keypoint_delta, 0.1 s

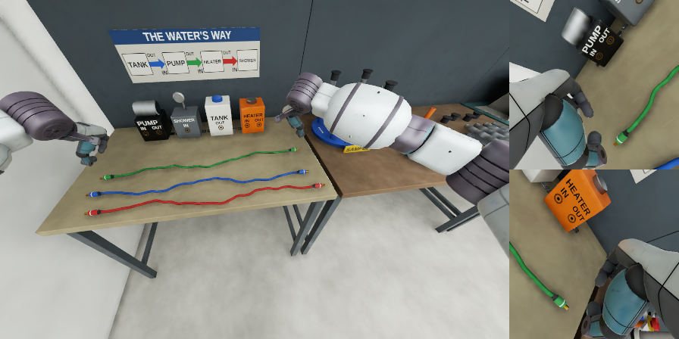R 183 411 634, 38 92 11, -24 -1 97, 18, tips 24 31 133, 26 84 135, 8 54 93. L -573 410 463, -38 92 -5, 11 -1 -99, 16, tips 24 -32 133, 26 -82 134, 9 -54 93. Base. Camera 534, 0 72 70, 100 0 0

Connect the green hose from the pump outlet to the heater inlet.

R498533502506495522513496488t502517494i503482493m500499496 L483533499488495508489495488t500499500i500498501m500500501 B500500500
